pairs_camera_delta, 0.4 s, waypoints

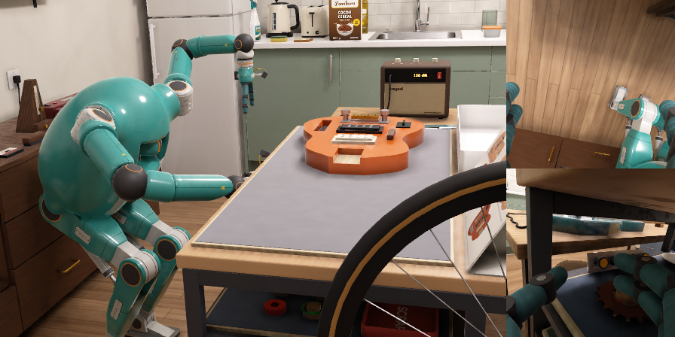R 136 0 1927, 81 -23 55, 57 5 -82, 43, tips 0 -31 146, 12 30 147, -12 30 146. L -22 -236 2437, 5 96 29, -8 29 -95, 126, tips 0 75 145, 12 -74 147, -12 -74 147. Base. Camera 1324, -4 -96 -29

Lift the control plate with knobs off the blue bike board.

R: position x=+84 y=+3 z=+48 rotation rx=-8.7 ry=+6.5 rz=+2.6 grip=-1 thumb thumb_x=+0 thumb_y=+1 thumb_z=+0 index index_x=+0 index_y=-1 index_z=+0 middle middle_x=+0 middle_y=-1 middle_z=+0 | L: position x=+0 y=+0 z=+0
